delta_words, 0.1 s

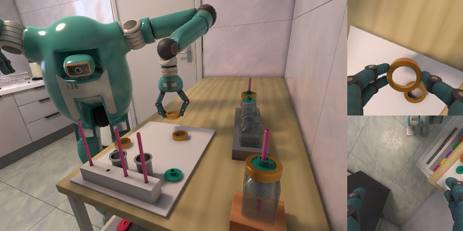R -506 35 474, 0 100 0, 97 0 25, 126, tips 0 -75 146, 12 74 147, -12 74 147. L -23 264 673, 0 100 0, 99 0 -11, 48, tips 0 33 145, 12 -32 146, -12 -33 146. Base. Camera 337, -3 38 93, 100 8 0

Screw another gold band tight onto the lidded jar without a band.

R right 0 L right 57 up 25 near 7 ccw 21 close 15t500473491i500521494m500523494
